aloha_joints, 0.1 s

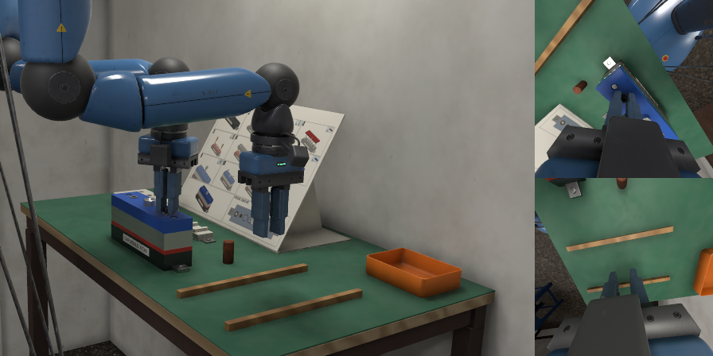R joints 12 -7 103 0 -96 -102, 387 -280 111, 0 0 -100, 100 0 0, 23. L joints -50 2 93 0 -96 -90, 318 -67 107, 0 1 -100, -64 77 1, 12. Torso joints 796. Base. Camera -248 -1121 415, 59 78 -21, 81 -59 4
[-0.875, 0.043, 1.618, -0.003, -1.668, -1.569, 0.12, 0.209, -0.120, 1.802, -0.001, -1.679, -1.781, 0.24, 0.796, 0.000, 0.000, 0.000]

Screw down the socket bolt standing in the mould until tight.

[-0.875, 0.043, 1.617, 0.001, -1.661, -2.075, 0.00, 0.210, -0.120, 1.802, -0.001, -1.679, -1.783, 0.24, 0.796, 0.000, 0.000, 0.000]
